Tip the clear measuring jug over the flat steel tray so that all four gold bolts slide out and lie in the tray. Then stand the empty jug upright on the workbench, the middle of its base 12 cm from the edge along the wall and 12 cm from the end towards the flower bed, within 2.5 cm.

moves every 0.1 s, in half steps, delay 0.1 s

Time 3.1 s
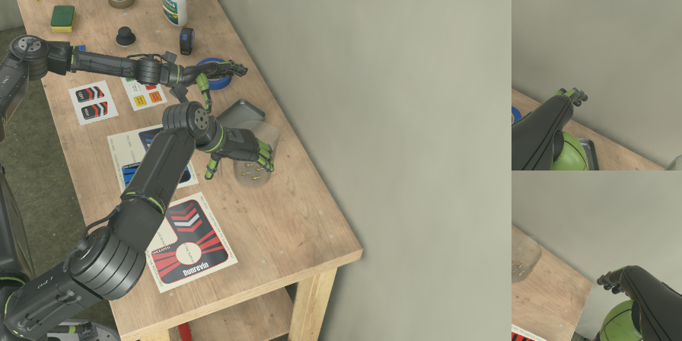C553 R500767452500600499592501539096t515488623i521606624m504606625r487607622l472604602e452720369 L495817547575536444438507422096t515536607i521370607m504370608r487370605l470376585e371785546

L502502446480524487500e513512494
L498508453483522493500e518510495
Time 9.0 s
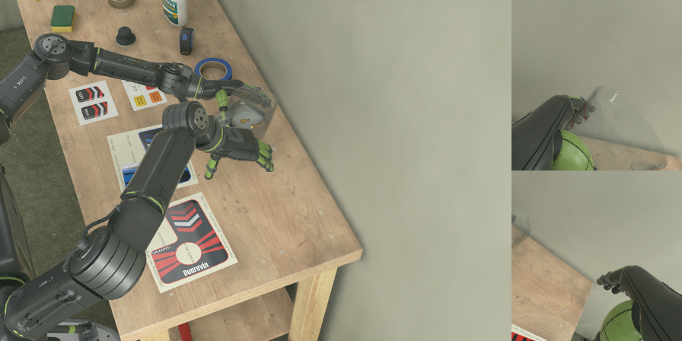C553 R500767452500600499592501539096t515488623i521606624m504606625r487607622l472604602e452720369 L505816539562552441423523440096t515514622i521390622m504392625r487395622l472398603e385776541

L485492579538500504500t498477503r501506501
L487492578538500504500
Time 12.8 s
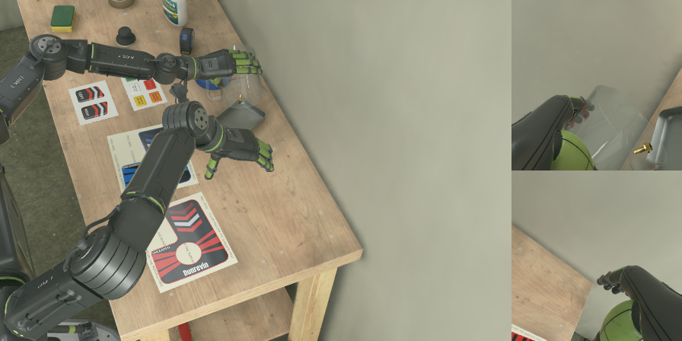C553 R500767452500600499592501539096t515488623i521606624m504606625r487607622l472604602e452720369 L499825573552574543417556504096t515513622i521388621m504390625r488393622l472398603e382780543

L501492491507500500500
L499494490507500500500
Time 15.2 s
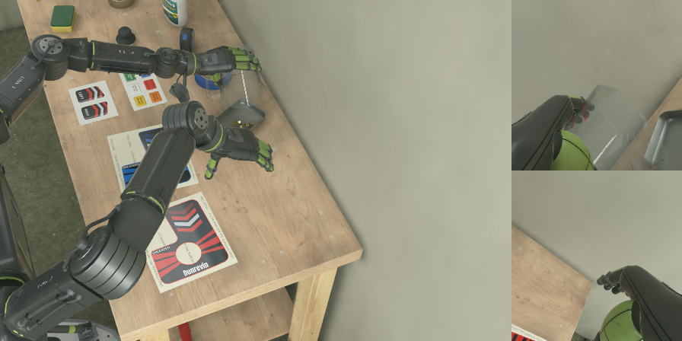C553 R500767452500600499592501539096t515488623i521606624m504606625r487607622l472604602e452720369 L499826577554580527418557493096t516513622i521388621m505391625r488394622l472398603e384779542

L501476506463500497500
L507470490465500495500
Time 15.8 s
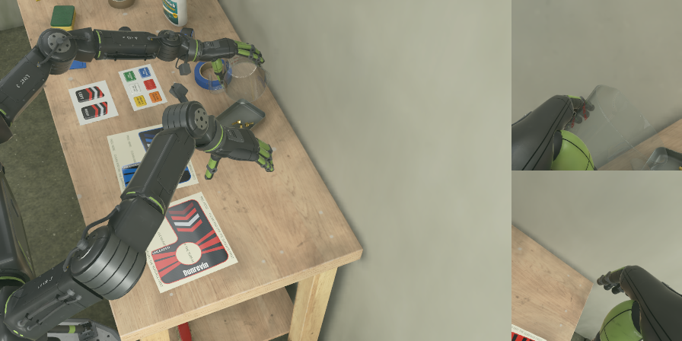C553 R500767452500600499592501539096t515488623i521606624m504606625r487607622l472604602e452720368 L503819571557582491420552470096t516513622i521388621m505391625r488394622l472398603e390772539

L530480416463504497500
L532484409463504497500
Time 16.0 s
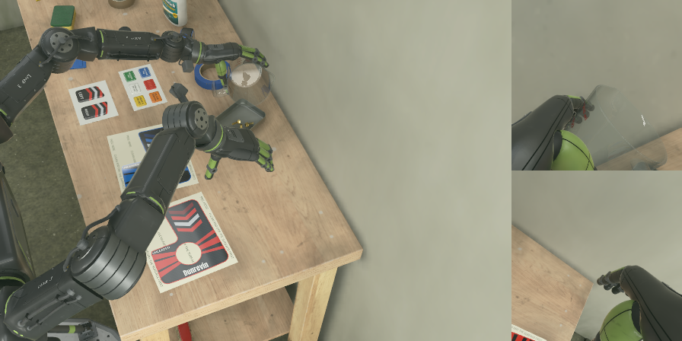C553 R500767452500600499592501539096t515488623i521606624m504606625r487607622l472604602e452720368 L507817560558578476420548462096t516513622i521388621m505390625r488394622l472398603e392770538

L533488404465504498500
L535492401468504498500
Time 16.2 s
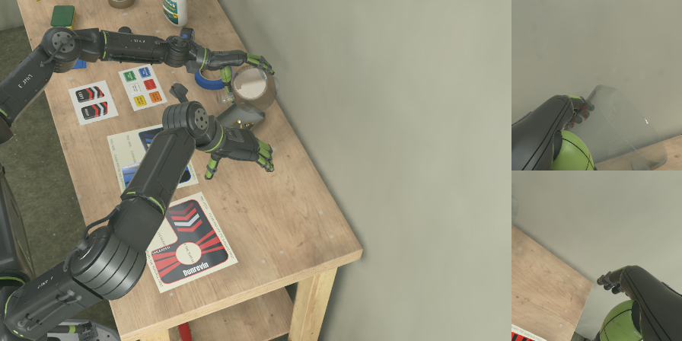C553 R500767452500600499592501539096t515488623i521606624m504606625r487607622l472604602e452720369 L511816550558574465420542457096t516513622i521388621m505390625r488394622l472398603e394769537

L536494399468504498500
L535498398468504498500
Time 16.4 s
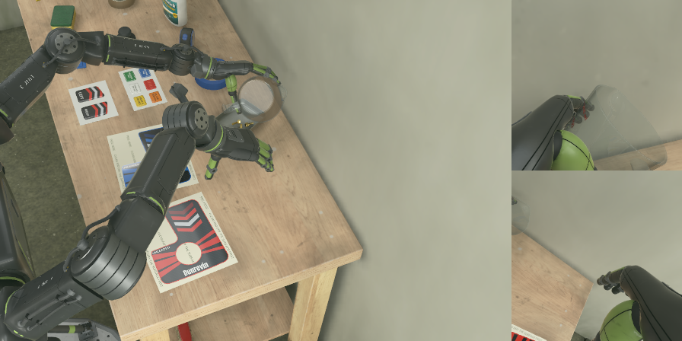C553 R500767452500600499592501539096t515488623i521606624m504606625r487607622l472604602e452720369 L515815539558569456420538454096t516513622i521388621m505390625r488394622l472398603e396770535

L533500400469502499500
L535500401469502499500
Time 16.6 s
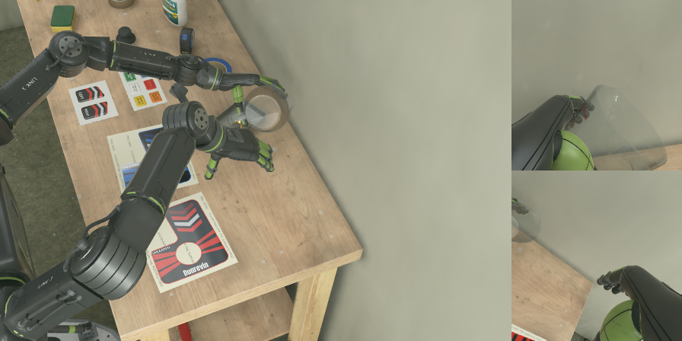C553 R500767452500600499592501539096t515488623i521606624m504606625r487607622l472604602e452720369 L519815528558563447420532450096t515513622i521388621m505390625r488394622l472398603e399772534

L535500398469504499500
L535500398469504499500
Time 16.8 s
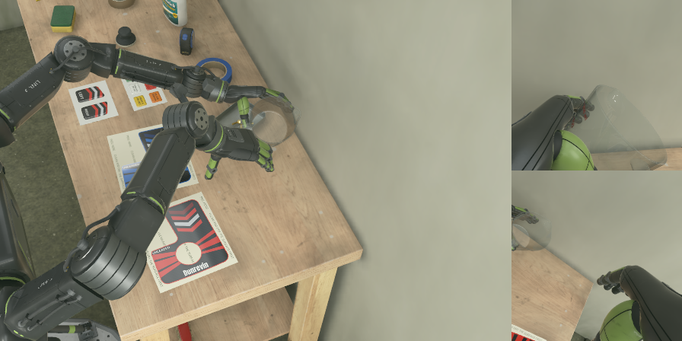C553 R500767452500600499592501539096t515488623i521606624m504606625r487607622l472604602e452720369 L523815516557556439419526448096t515513622i521388621m505390625r488394622l472398603e403775531

L535500398468504498500
L536502399469504499500t495482502i500521506m500516502r501511502
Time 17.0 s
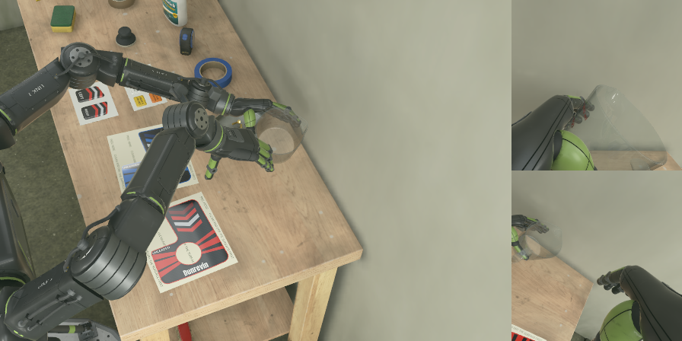C553 R500767452500600499592501539096t515488623i521606624m504606625r487607622l472604602e452720369 L527815505556548432418520446096t515513622i521388621m505390625r488394622l472398603e407778528

L535504398469504499500
L535508398469502499500
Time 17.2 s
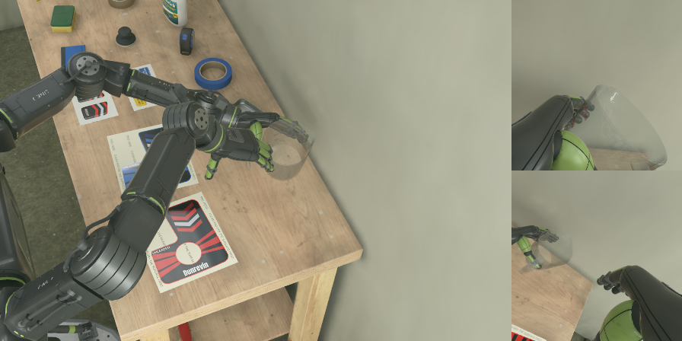C553 R500767452500600499592501539096t515488623i521606624m504606625r487607622l472604602e452720369 L531816494555539426417514446096t515513622i521388621m504390625r488394622l472398603e411783524

L534516402471502500500
L531528410474504502500
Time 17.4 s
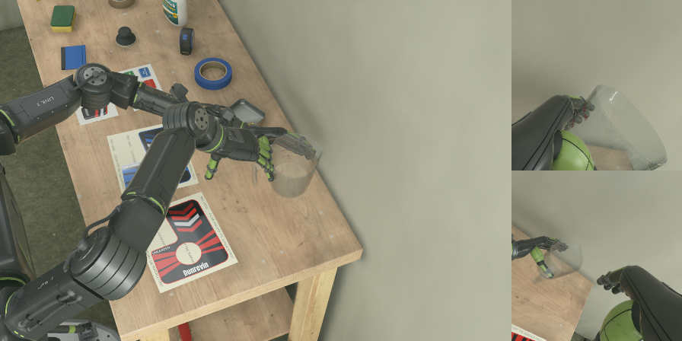C553 R500767452500600499592501539096t515488623i521606624m504606625r487607622l472604602e452720369 L534817486555533423417509445096t515513622i521388621m504390625r488394622l472398603e415788518

L526540421477504502500
L516544448484500499500e522554445
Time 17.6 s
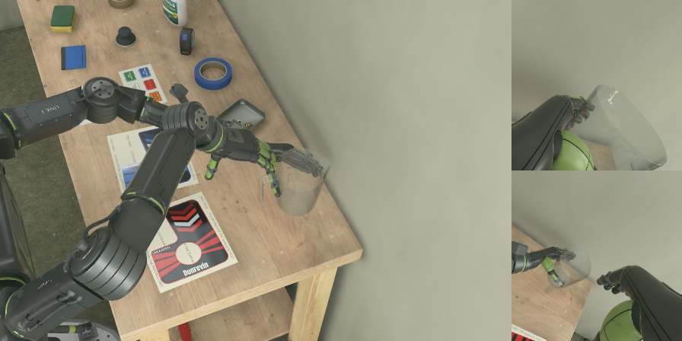C553 R500767451500600499592501539096t515488623i521606624m504606625r487607622l472604602e452720369 L538820476553526419416503446096t515513622i521388621m504390625r488393622l472398603e420793511

L504540476491500499500e510546463
L498528496
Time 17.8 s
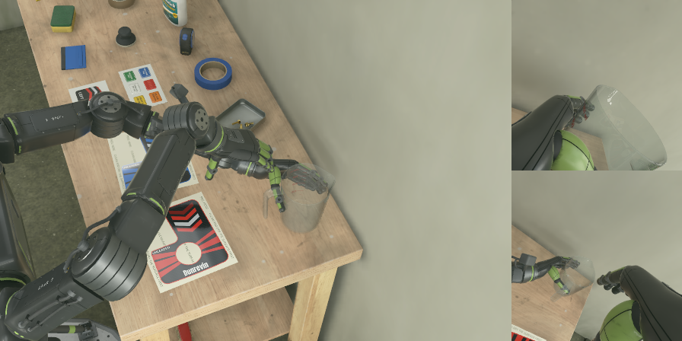C553 R500767451499600499592501539096t515488623i521606624m504606625r487607622l472604602e452720369 L539826471553521418416500446096t515513622i521388621m504390625r488393622l472398603e421798507

L496512499
L496502499
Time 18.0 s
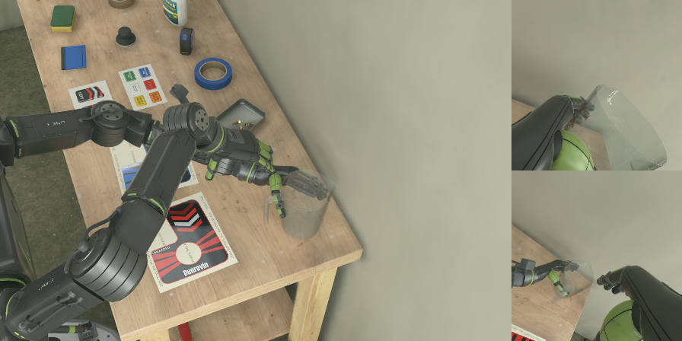C553 R500767451499600499592501539096t515488623i521606624m504606625r487607622l472604602e452720369 L539828471552521417416500446096t515513622i521388621m504390625r488393622l472398603e421799506

hold
hold
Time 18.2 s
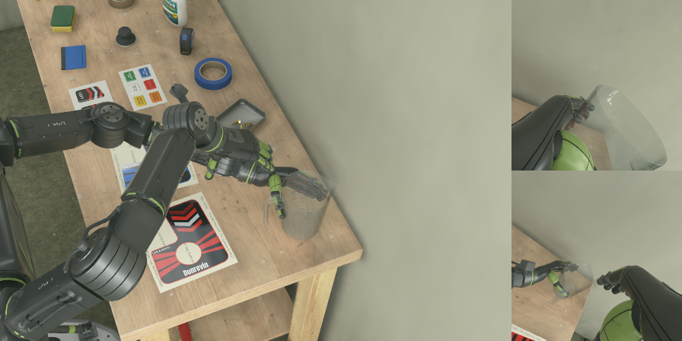C553 R500767451500600499592501539096t515488623i521606624m504606625r487607622l472604602e452720369 L539829471553521417416500446096t515513622i521388621m504390625r488393622l472398603e421799506

hold
hold
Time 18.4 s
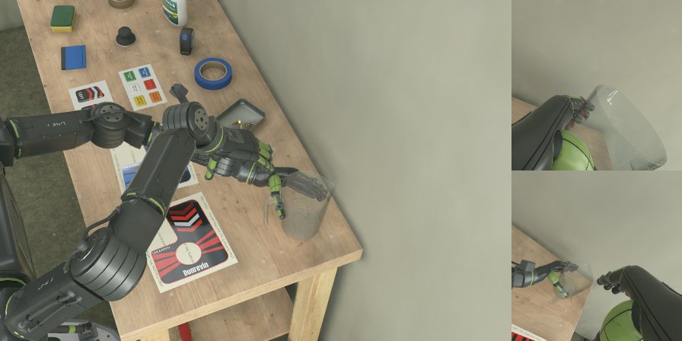C553 R500767451500600499592501539096t515488623i521606624m504606625r487607622l472604602e452720369 L539829471553521418416500446096t515513622i521388621m504390625r488393622l472398603e421799506

hold
L494496501
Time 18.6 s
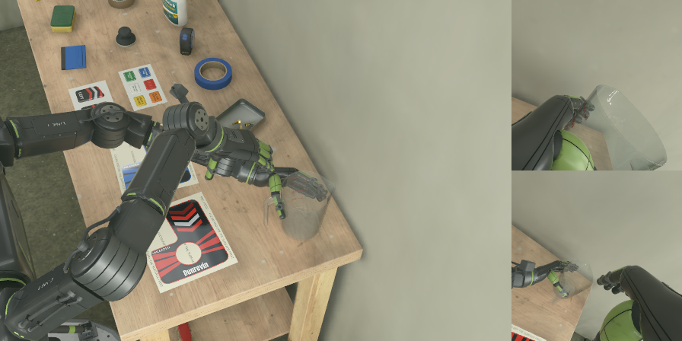C553 R500767451499600499592501539096t515488623i521606624m504606625r487607622l472604602e452720369 L539829471553521418416500446096t515513622i521388621m504390625r488393622l472398603e421799506

hold
hold
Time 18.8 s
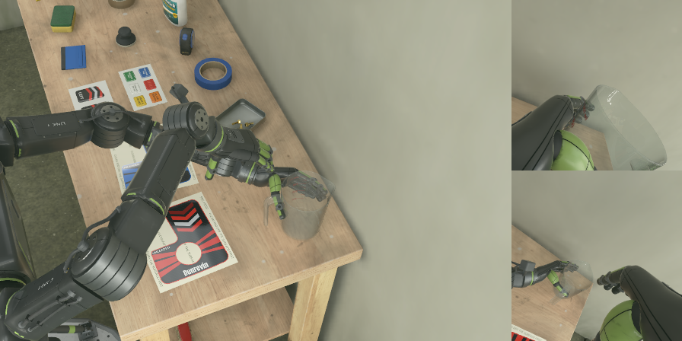C553 R500767451499600499592501539096t515488623i521606624m504606625r487607622l472604602e452720369 L539828472553521418416500446096t515513622i521388621m504390625r488393622l472398603e421799506

Lt497482502r501510502
L496498499
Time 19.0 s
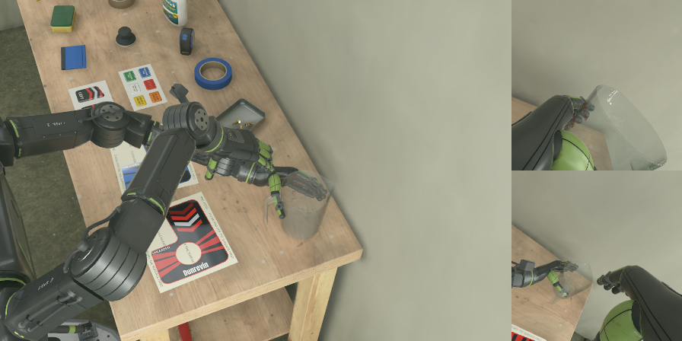C553 R500767451499600499592501539096t515488623i521606624m504606625r487607622l472604602e452720369 L539828472553521418416500446096t515513622i521388621m504390625r488393622l472398603e421799506

hold
L496500499
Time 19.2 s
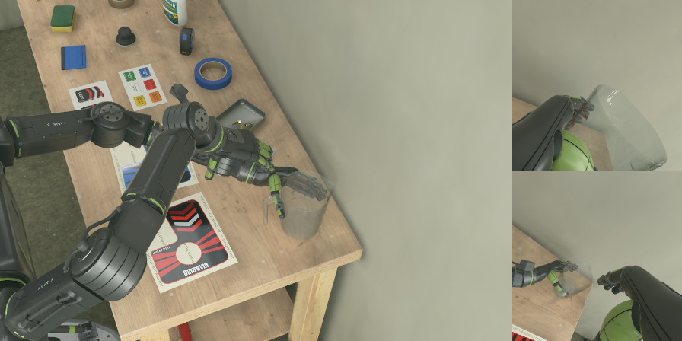C553 R500767451499600499592501539096t515488623i521606624m504606625r487607622l472604602e452720369 L539829472553521418416500446096t515513622i521388621m504390625r488393622l472398603e421800506

L496502499
L497502498
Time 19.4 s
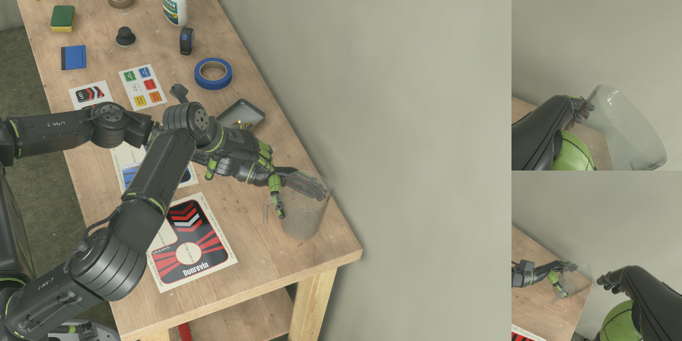C553 R500767451499600499592501539096t515488623i521606624m504606625r487607622l472604602e452720369 L539829472553521418416500446096t515513622i521388621m504390625r488393622l472398603e421800506

L497502498
L496504499
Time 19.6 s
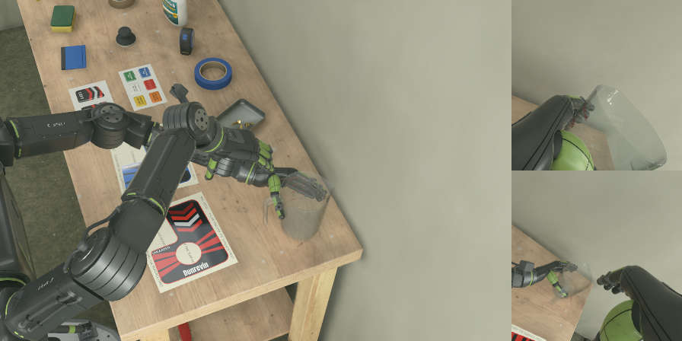C553 R500767451499600499592501539096t515488623i521606624m504606625r487607622l472604602e452720369 L539830472553521418416500446096t515513622i521388621m504390625r488393622l472398603e421800506

L496506499
L497496498
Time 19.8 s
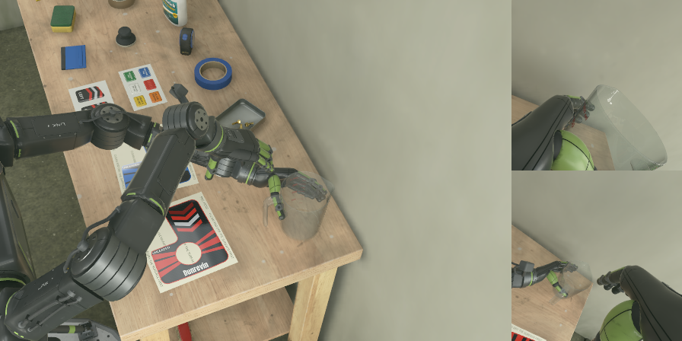C553 R500767451500600499592501539096t515488623i521606624m504606625r487607622l472604602e452720369 L539830472553521417416501446096t516513622i522388621m505390625r489393622l472398603e421800506

hold
hold
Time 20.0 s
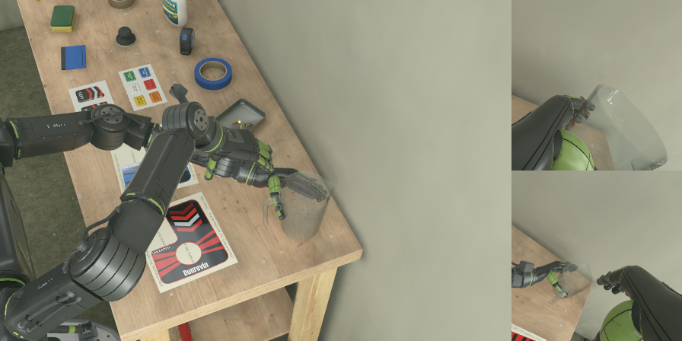C553 R500767451499600499592501539096t515488623i521606624m504606625r487607622l472604602e452720369 L539830472553521418416500446096t516513622i522388621m505390625r488393622l472398603e421800506

hold
hold
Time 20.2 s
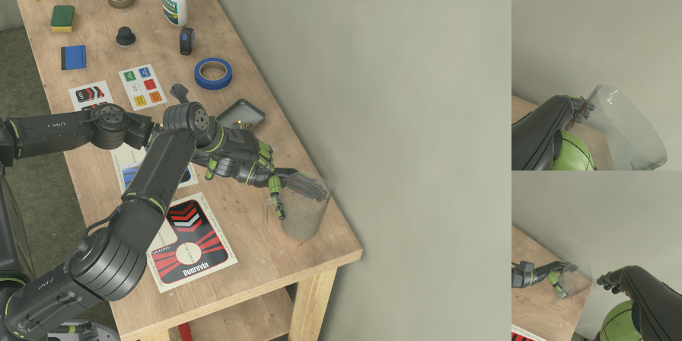C553 R500767451499600499592501539096t515488623i521606624m504606625r487607622l472604602e452720369 L539830472553521418416500446096t516513622i522388621m505390625r488393622l472398603e421800506

hold
Lt498490502i499512504m500509502r500505501
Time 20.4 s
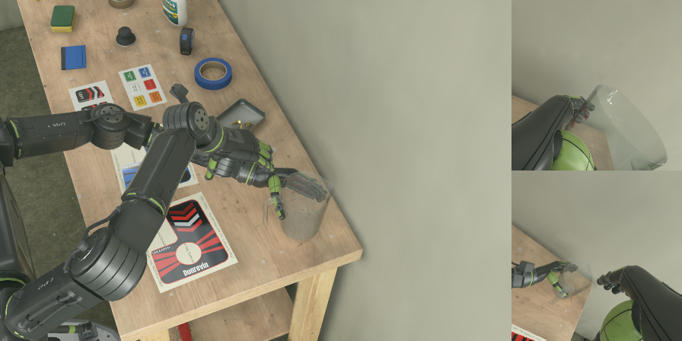C553 R500767451499600499592501539096t515488623i521606624m504606625r487607622l472604602e452720369 L539830472553521418416500446096t516513622i522388621m505390625r488393622l472398603e421800506

Lt500499500i500501500m500501500r500501500
Lt500502500i500498499m500498499r500498499l500499499
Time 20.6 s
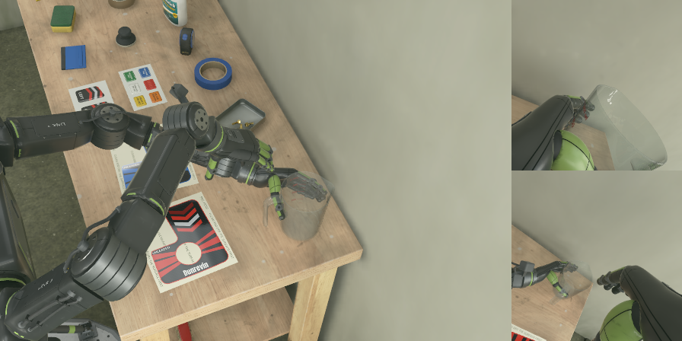C553 R500767451499600499592501539096t515488623i521606624m504606625r487607622l472604602e452720369 L539830472553521418416500446096t516513622i521387620m504389625r488393622l472398603e421800506

Lt500503499i500497498m500496498r500496498l500497498
Lt500507497i500492494m500492494r500496497l500491494
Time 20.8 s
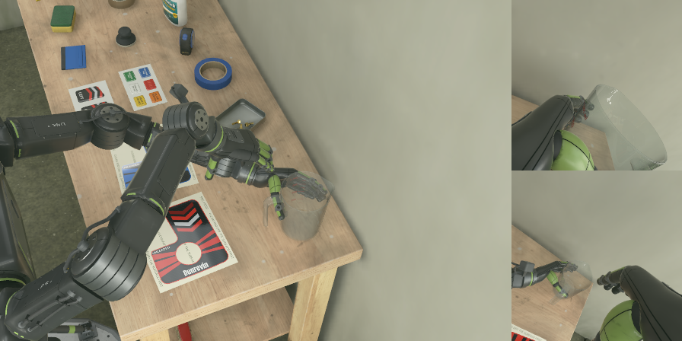C553 R500767451499600499592501539096t515488623i521606624m504606625r487607622l472604602e452720369 L539830472553521418416500446096t516516621i521386620m504388624r488392621l472398604e421800506

Lt500513492i500486489m500486489r500487491l499484488
Lt499514490i500488490m500492492r500491494
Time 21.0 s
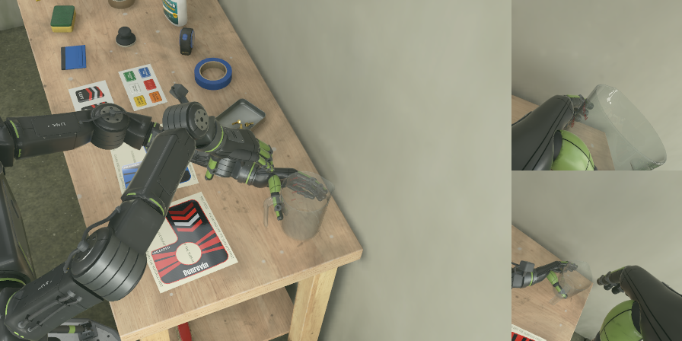C553 R500767451499600499592501539096t515488623i521606624m504606625r487607622l472604602e452720369 L539830472553521418416500446096t516519620i521382617m504384621r488389619l473394601e421800506

Lt500507494i500497497m500497496r500491494
Lt499500498i500505504m500502500
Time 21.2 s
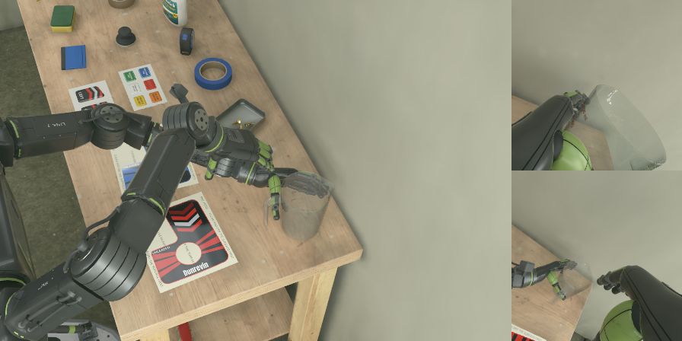C553 R500767451500600499592501539096t515488623i521606624m504606625r487607622l472604602e452720369 L539830472553521418416500446096t515530613i521373609m504377615r488381614l472386595e421800506

Lt500497501m500501501l499497497
hold
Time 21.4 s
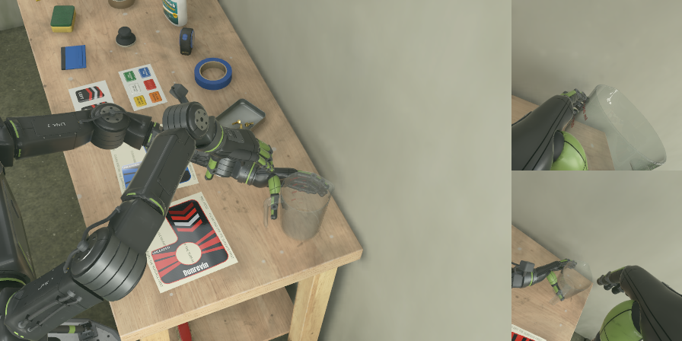C553 R500767451499600499592501539096t515488623i521606624m504606625r487607622l472604602e452720369 L539830472553521418416500446096t514528614i521376612m504378615r488378612l472385594e421800506

Lt502500500i500502501
L494496506
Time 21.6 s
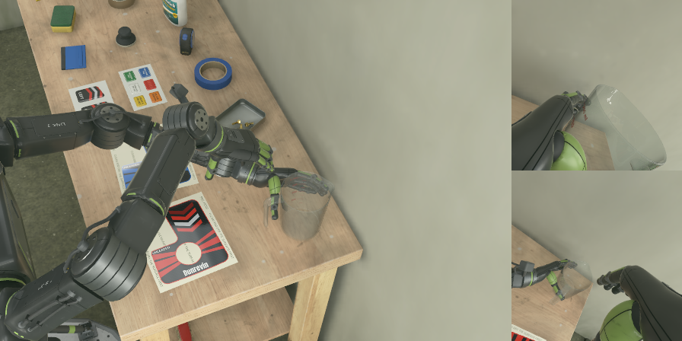C553 R500767451499600499592501539096t515488623i521606624m504606625r487607622l472604602e452720369 L539830472553521418416500446096t513527614i521379614m504378616r488378612l472385594e421800506

L490494515
L486488532
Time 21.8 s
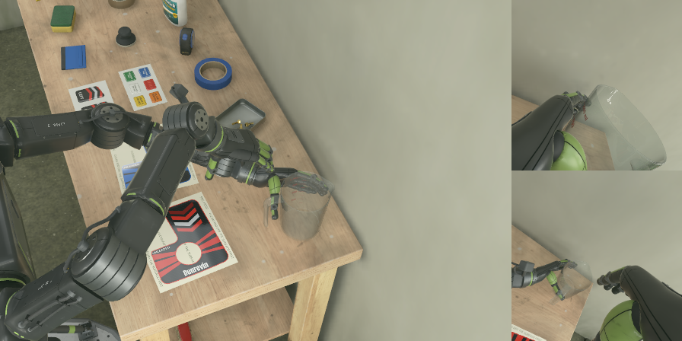C553 R500767451499600499592501539096t515488623i521606624m504606625r487607622l472604602e452720369 L539829473553521418416500446096t514527614i521379614m504378616r488378612l472385594e420800507

L478480550
L472472570
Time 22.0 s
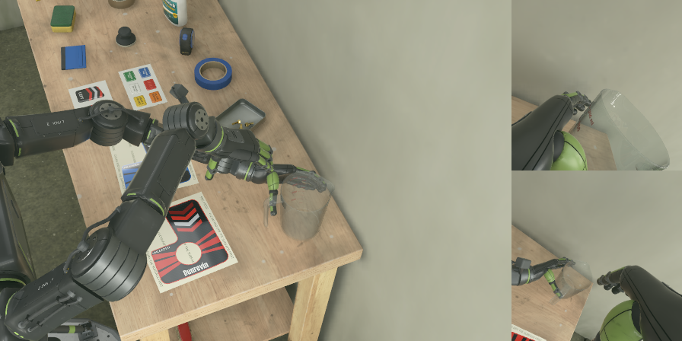C553 R500767451499600499592501539096t515488623i521606624m504606625r487607622l472604602e452720369 L537828477553521418416500446096t515527614i521380614m504378616r488378612l472385594e418798511

L469462583
L470454581500500500500
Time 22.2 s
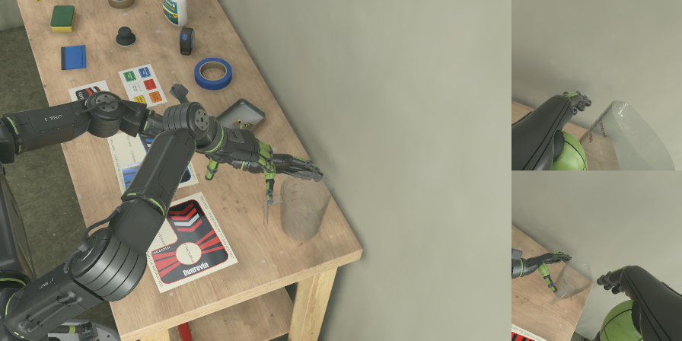C553 R500767451499600499592501539096t515488623i521606624m504606625r487607622l472604602e452720369 L535825485553521418416500446096t515527614i521379614m504378616r488378612l472385594e415794517

L472450570
L477456552
